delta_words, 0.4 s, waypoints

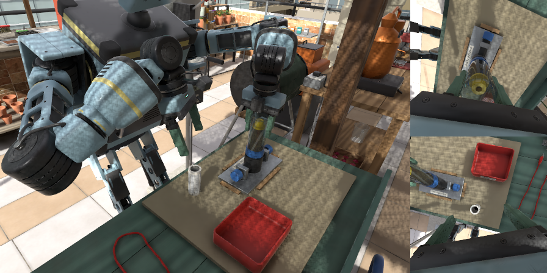R -21 354 553, 32 94 -9, -26 -1 -97, 110. L 171 399 678, 0 100 0, 82 0 -57, 54. Base. Camera 566, 2 53 84, 100 -4 0

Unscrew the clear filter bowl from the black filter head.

R left 1 L up 3 tipaway 0 open 10 B500500500
